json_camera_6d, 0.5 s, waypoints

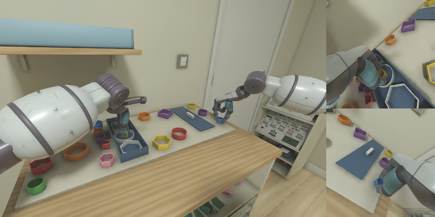R 322 50 813, -3 92 40, -56 -35 75, 12, tips 22 35 153, 23 81 154, 9 54 90. L -175 99 649, -4 91 40, 24 40 -89, 18, tips 22 -31 153, 23 -83 154, 9 -56 79. Base. Camera 1288, 4 -91 -40
{"right": {"position": [0.322, 0.050, 0.813], "rotation": [-0.831, 0.203, -0.518, -0.556, -0.349, 0.755], "gripper": 0.012, "thumb": [0.022, 0.035, 0.153], "index": [0.023, 0.081, 0.154], "middle": [0.009, 0.054, 0.090]}, "left": {"position": [-0.175, 0.099, 0.649], "rotation": [0.970, -0.064, 0.233, 0.238, 0.400, -0.885], "gripper": 0.018, "thumb": [0.022, -0.031, 0.153], "index": [0.023, -0.083, 0.154], "middle": [0.009, -0.056, 0.079]}, "base": [0.000, 0.000, 0.000]}

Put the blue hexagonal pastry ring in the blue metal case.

{"right": {"position": [0.306, 0.008, 0.785], "rotation": [-0.816, 0.211, -0.539, -0.578, -0.345, 0.740], "gripper": 0.000, "thumb": [0.022, 0.043, 0.150], "index": [0.025, 0.072, 0.152], "middle": [0.009, 0.055, 0.083]}, "left": {"position": [-0.188, 0.073, 0.632], "rotation": [0.980, -0.038, 0.196, 0.195, 0.403, -0.894], "gripper": 0.031, "thumb": [0.022, -0.022, 0.153], "index": [0.022, -0.093, 0.154], "middle": [0.009, -0.054, 0.091]}, "base": [0.000, 0.000, 0.000]}
